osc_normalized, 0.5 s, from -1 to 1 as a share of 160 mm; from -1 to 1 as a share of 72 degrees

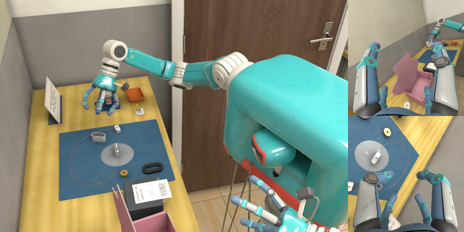R 352 -579 200, 55 24 -80, 77 -52 37, 65, tips 0 -41 123, 38 0 123, 0 38 123, -38 0 123. L 370 117 382, 38 -92 -7, -83 -38 42, 126, tips 0 73 123, 73 0 123, 0 -73 123, -73 0 123. Base. Camera 752 407 996, -46 -63 -62, -80 59 0

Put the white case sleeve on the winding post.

[-0.026, -0.291, -0.322, -0.168, 0.191, -0.107, -0.13, 0.000, 0.000, 0.000, 0.000, 0.000, 0.000, 0.000, 0.000, 0.000, 0.000, 0.000, 0.000, 0.000, 0.000, 0.000, 0.000, 0.000, 0.000, -1.00, 0.000, 0.000, 0.000, 0.000, 0.000, 0.000, 0.000, 0.000, 0.000, 0.000, 0.000, 0.000, 0.000, 0.000, 0.000]
